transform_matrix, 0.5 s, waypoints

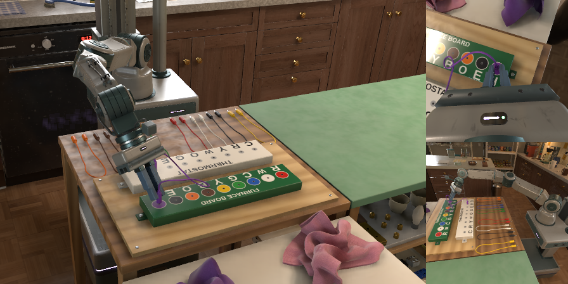R 833 -175 65, 51 25 -82, 43 -90 -1, 11. Base. Camera 1795 -504 770, -79 38 -49, 41 91 5
matrix: 0.741 0.432 0.513 0.833 0.351 -0.902 0.253 -0.175 0.572 -0.007 -0.820 0.065; gripper: 0.011
base: 0.000 0.000 0.000

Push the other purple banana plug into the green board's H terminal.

matrix: 0.745 0.433 0.507 0.833 0.352 -0.901 0.252 -0.175 0.566 -0.009 -0.825 0.047; gripper: 0.000
